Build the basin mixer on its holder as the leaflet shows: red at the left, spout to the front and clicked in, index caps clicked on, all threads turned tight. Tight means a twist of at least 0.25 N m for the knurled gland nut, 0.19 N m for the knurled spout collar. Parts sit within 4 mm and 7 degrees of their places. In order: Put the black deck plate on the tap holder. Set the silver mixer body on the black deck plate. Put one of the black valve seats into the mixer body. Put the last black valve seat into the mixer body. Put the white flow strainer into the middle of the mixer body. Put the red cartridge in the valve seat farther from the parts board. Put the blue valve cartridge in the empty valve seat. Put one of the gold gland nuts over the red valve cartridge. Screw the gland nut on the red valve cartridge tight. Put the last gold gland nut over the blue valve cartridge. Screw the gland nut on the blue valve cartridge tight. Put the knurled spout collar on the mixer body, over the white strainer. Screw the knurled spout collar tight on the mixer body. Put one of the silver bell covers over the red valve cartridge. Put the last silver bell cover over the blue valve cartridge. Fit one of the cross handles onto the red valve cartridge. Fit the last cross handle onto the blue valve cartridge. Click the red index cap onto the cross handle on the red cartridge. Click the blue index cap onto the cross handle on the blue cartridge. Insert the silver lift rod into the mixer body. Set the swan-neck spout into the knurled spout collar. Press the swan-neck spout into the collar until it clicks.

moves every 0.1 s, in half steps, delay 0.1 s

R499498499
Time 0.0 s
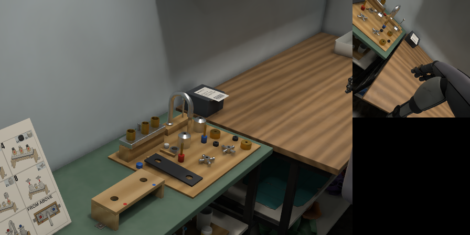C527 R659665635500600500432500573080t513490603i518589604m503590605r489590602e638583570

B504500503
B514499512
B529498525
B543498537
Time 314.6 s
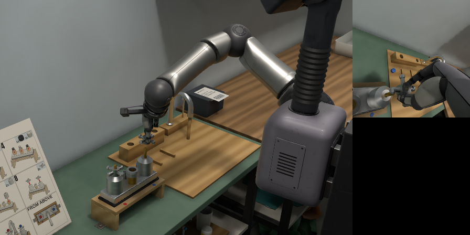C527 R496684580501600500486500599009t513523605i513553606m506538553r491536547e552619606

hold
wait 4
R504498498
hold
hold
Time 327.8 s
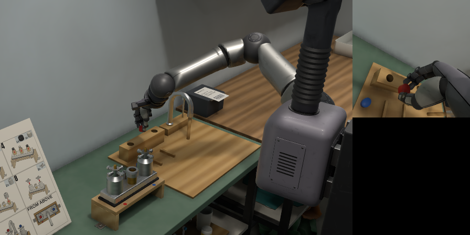C527 R490699622500600500456500590014t512525604i520552605m505552605r492536547e568629624

R471468351500518500500e417482431
R472468349501518498500e419486425
R474470351501518498500e420492418
R474470351500518500500e423492410
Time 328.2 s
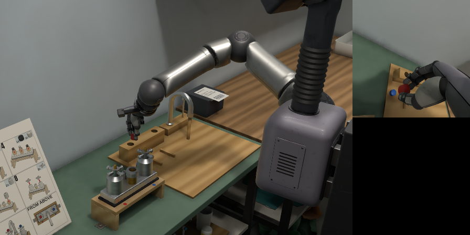C527 R485694599500600500465500594014t512525605i520552605m505552605r492536547e556626614

R474470351500518500500e427496403
R475470352500518500500e432500396
R476472355498518499500
R478474362498516499500
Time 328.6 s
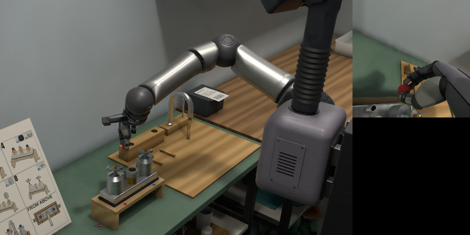C527 R481689576500600500474500597014t512525605i520552605m505552605r492536547e544625599

R482482382500514500500
R487488410500510500500
R493494445
hold
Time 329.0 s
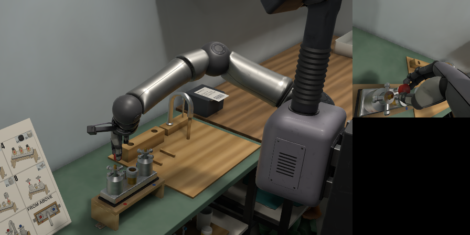C527 R477686557501600500482500598014t512525605i520552605m505552605r492536547e537625583

hold
hold
R501500498
hold
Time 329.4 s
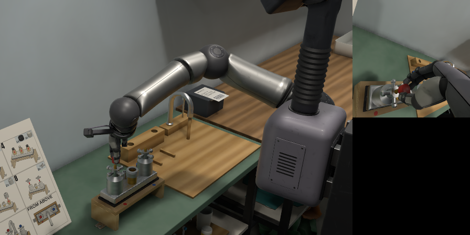C527 R477686554501600500483501599014t512525605i520552605m505552605r492536547e536626580

hold
hold
hold
R502500501
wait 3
R500500500
R498502499
R498508499e496510499
R500514497e494514501
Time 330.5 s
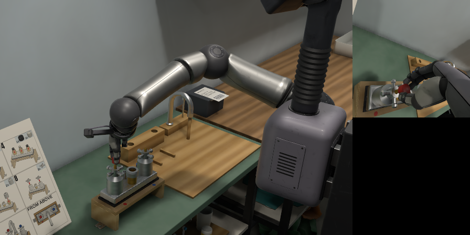C527 R477686554501600500483501599014t512525605i520552605m505552605r492536547e536626580

R500518497
R501518498
R501514498
hold
